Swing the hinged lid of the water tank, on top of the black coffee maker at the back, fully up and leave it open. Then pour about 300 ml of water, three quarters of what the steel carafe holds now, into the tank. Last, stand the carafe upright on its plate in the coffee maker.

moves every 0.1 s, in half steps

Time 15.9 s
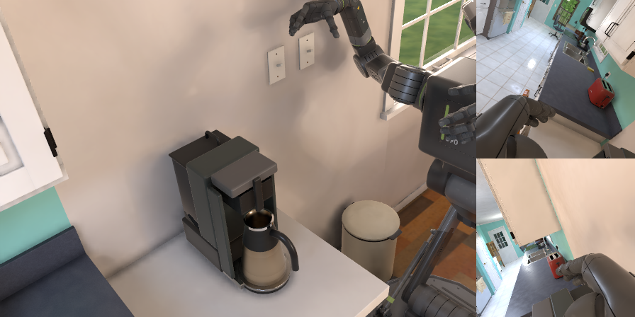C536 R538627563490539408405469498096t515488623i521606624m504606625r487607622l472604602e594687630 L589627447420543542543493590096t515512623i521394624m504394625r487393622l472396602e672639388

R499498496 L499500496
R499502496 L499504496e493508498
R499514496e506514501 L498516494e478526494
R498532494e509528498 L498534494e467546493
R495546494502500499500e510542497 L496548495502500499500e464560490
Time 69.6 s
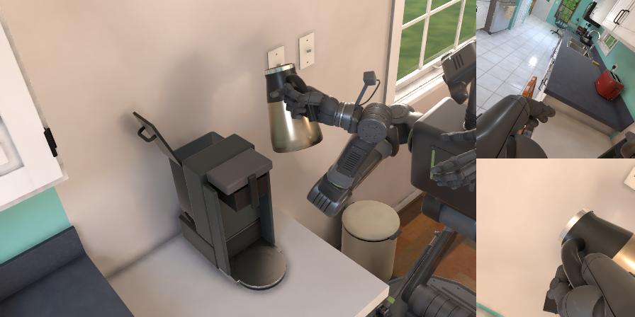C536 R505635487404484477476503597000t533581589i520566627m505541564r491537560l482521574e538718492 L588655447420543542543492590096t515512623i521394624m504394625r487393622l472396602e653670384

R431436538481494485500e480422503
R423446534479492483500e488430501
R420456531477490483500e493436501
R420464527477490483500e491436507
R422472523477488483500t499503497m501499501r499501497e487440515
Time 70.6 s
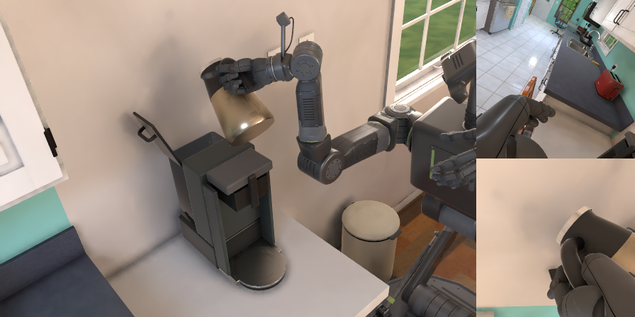C536 R467624497406496466469551580000t533580589i520566627m507539565r489538561l481521574e533691495 L588655447420543542543492590096t515512623i521394624m504394625r487393622l472396602e653670384

R454506515483494481500e497464512
R458506515480494480500t501503498m499501499r501500498e497462515
R464508515481496479500t497505494m498502500r502500496e498462514
R471510515483496481500t496506491m497503499r503500495e499462511
R477508513484496482500t496505491m497503498r503501493e500466510
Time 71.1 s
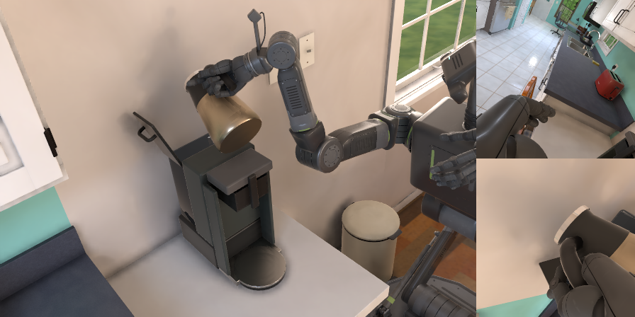C536 R457628500408503461473568568000t533581589i520566627m504541565r491537561l481521574e532684498 L588655447420544542543492590096t515512623i521394624m504394625r487393622l472396602e653670384

R483506511488498484500t496505492r502502491e499468511
R491504507492500486500t496504492m501501497r500502491e499474511
R496500505495500491500t496504493m503499497r499501491e497478510
hold
R504496502499500493500
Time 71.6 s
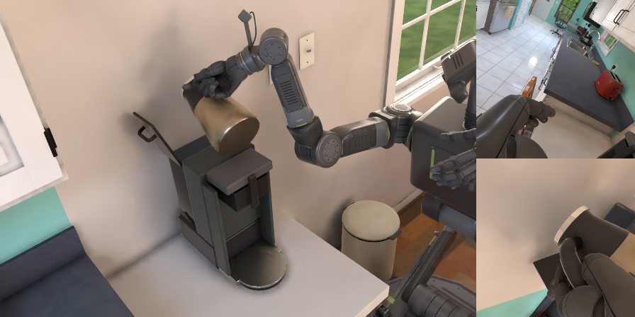C536 R454630502408505460476574563000t533581589i520566627m505541564r491536561l481521574e532682499 L588655447420543542543492590096t515512623i521394624m504394625r487393622l472396602e653670384

R504492499498500491500t498503497m500498500r498502497
Rt496504492r497503497
R506494501499500493500m500497500
R506494501499500493500t496504493r498503496
Rt496504493m501499498r499502493
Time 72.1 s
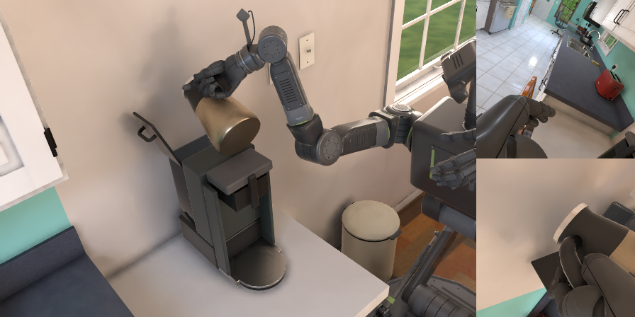C536 R454630502409507460478575562000t533581589i520566627m505539565r489538562l481521574e532680500 L588655447420543542543492590096t515512623i521394624m504394625r487393622l472396602e653670384

Rm501502497r501502491
hold
Rt500503498m499502499r501500497
Rt496504494m499503499r502501495
R510492500t496505492m498504498r502501493
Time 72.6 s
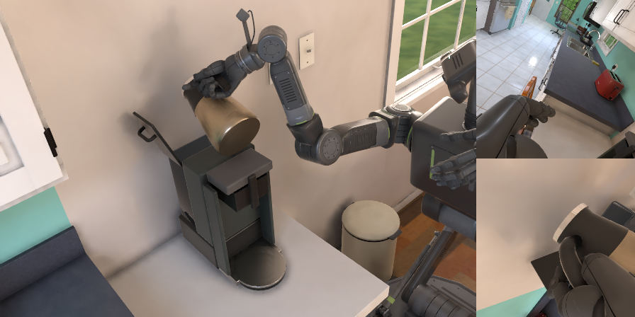C536 R454630501409507460479576562000t534581590i520566627m505540565r490537562l481521574e532680500 L588655447420544542543492590096t515512623i521394624m504394625r487393622l472396602e653670384

Rt496504493m499504497r502502491
R508492501501500494500t496503494m499503496
Rm501501496r501502491
Rt497502495m502499495
hold
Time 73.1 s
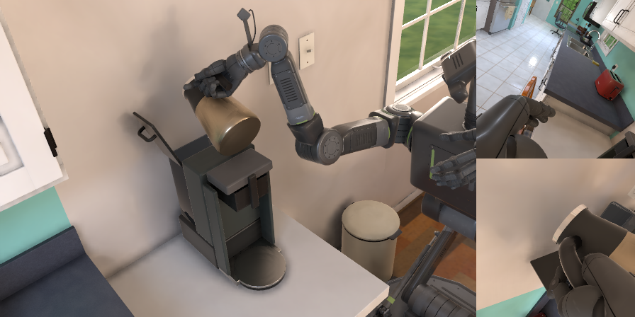C536 R455629501409507460479576562000t533581589i520566627m505542564r491537561l481521574e532680499 L588655447420543542543492590096t515512623i521394624m504394625r487393622l472396602e653670384

Rt500503498m500498500r499501498
Rt496505494r498502496
Rt496505492m500498501r497503496
Rt496504493m500498499r498502494
R504496499495498491500m501499498r499502493
